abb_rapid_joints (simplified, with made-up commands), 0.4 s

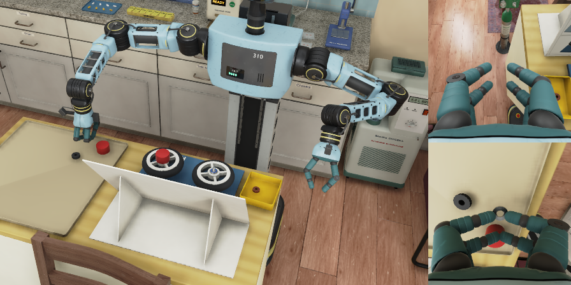R joints 66 86 -76 92 -92 80 -3, 419 -502 40, 0 0 -100, -99 -16 0, 12, tips 19 -13 109, 19 15 109, -19 7 108, -19 -7 108. L joints -17 74 18 136 54 -70 131, 469 331 142, 65 -1 -76, -1 -100 0, 24, tips 19 20 130, 19 -21 131, -19 -20 131, -19 20 131. Torso joints 690. Base. Camera 1494 293 1112, -73 -21 -64, -31 95 4
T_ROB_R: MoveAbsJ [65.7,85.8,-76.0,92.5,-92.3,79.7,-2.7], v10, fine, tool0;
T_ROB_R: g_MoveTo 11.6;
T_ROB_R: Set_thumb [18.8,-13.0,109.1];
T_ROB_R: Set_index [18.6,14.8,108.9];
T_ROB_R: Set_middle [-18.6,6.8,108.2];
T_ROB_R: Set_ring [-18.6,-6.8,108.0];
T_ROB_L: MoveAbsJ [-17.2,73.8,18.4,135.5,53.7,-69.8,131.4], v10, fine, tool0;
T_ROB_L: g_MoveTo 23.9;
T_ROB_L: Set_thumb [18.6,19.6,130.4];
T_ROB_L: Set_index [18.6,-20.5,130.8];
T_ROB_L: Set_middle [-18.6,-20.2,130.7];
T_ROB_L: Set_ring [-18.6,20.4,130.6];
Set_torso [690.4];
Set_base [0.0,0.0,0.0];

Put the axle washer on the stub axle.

T_ROB_R: MoveAbsJ [71.8,83.4,-69.0,104.1,-91.3,93.4,10.9], v300, fine, tool0;
T_ROB_R: g_MoveTo 0.0;
T_ROB_R: Set_thumb [18.9,-12.1,107.5];
T_ROB_R: Set_index [18.6,12.6,107.5];
T_ROB_R: Set_middle [-18.6,6.1,108.1];
T_ROB_R: Set_ring [-18.6,-6.1,107.9];
T_ROB_L: MoveAbsJ [-17.2,73.9,18.3,135.5,53.7,-69.7,131.4], v10, fine, tool0;
T_ROB_L: g_MoveTo 24.2;
T_ROB_L: Set_index [18.6,-21.2,131.1];
T_ROB_L: Set_middle [-18.6,-20.4,130.6];
T_ROB_L: Set_ring [-18.6,21.0,130.5];
Set_base [-0.1,-0.2,0.0];
